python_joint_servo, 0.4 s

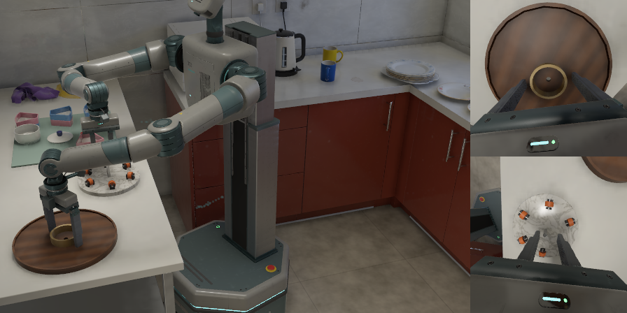R joints 80 23 -79 112 -96 100 16, 527 -49 98, 1 0 -100, 95 -32 0, 46. L joints 85 19 -95 48 -89 82 -136, 797 209 27, 0 0 -100, -26 97 0, 120. Torso joints 672. Base. Camera 1264 1702 1104, -53 -70 -48, -79 61 0
right.servo_j([1.401, 0.409, -1.379, 1.953, -1.681, 1.738, 0.275])
right.gripper.move(0.046)
left.servo_j([1.492, 0.323, -1.651, 0.834, -1.556, 1.439, -2.368])
left.gripper.move(0.120)
torso.move(0.672)
base.move(0.000, 0.000, 0.000)

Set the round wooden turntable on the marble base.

right.servo_j([1.389, 0.682, -1.365, 2.129, -1.648, 1.721, 0.183])
left.servo_j([1.490, 0.320, -1.653, 0.831, -1.559, 1.438, -2.367])
left.gripper.move(0.048)
torso.move(0.673)
